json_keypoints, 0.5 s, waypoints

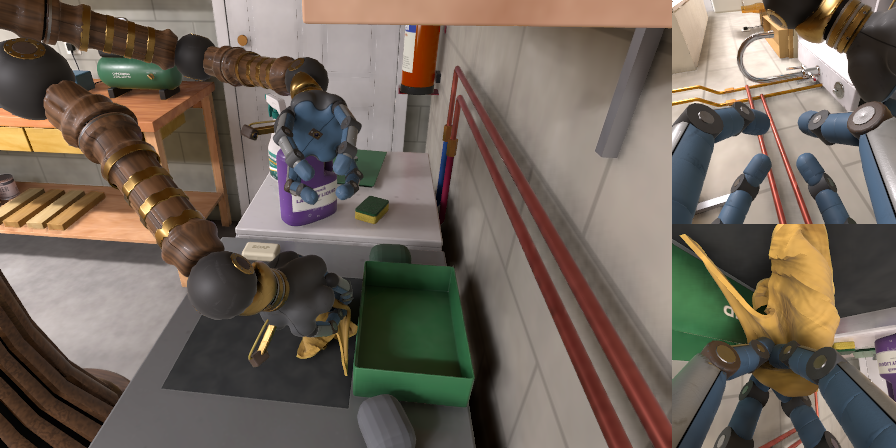R 857 101 103, 30 73 -62, -45 68 58, 7, tips 0 -25 185, 6 -13 177, -9 1 172, -14 -9 182. L 853 73 345, 37 -89 -27, -65 -4 -76, 45, tips 0 32 179, 31 0 178, 0 -32 179, -32 0 179. Base. Camera 1007 -458 610, -21 82 -52, 97 25 0
{"right": {"points": [821.7, 13.5, 177.4, 863.4, 91.6, 95.3, 851.4, 109.8, 110.9], "thumb": [0.0, -25.3, 184.8], "index": [5.9, -13.3, 177.5], "middle": [-8.7, 1.0, 172.5], "ring": [-14.2, -9.2, 182.2]}, "left": {"points": [808.4, 180.2, 376.9, 831.7, 72.1, 320.3, 873.8, 74.8, 369.2], "thumb": [0.0, 31.9, 179.0], "index": [31.5, 0.1, 178.5], "middle": [-0.4, -32.3, 178.8], "ring": [-31.8, 0.0, 179.3]}, "base": [0.0, 0.0, 0.000]}

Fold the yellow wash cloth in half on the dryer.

{"right": {"points": [818.8, 44.4, 178.6, 857.7, 130.5, 103.9, 847.6, 143.4, 116.3], "thumb": [0.0, 17.1, 158.6], "index": [-29.1, 0.0, 148.6], "middle": [0.3, -23.5, 151.7], "ring": [30.7, 0.4, 146.7]}, "left": {"points": [806.6, 181.3, 378.0, 829.8, 73.1, 321.4, 872.1, 75.9, 370.7], "thumb": [0.0, 32.1, 179.1], "index": [32.1, -0.6, 178.5], "middle": [-0.5, -32.8, 178.9], "ring": [-32.0, 0.6, 179.6]}, "base": [0.0, -0.1, -0.001]}
